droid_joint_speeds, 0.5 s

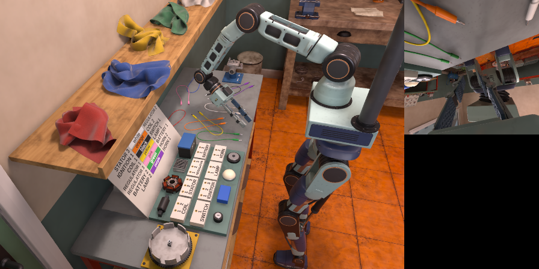R joints 13 69 4 81 6 87 2, 353 -15 873, -79 31 -54, -31 -95 -9, 40. Torso joints 435. Base. Camera 171 1042 1721, 26 -71 -66, -95 -32 -3

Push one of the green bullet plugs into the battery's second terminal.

[-0.45, 0.42, 0.05, -0.96, -0.17, 0.62, 0.16, 0.71, 0.000, 0.000, 0.000, 0.000]
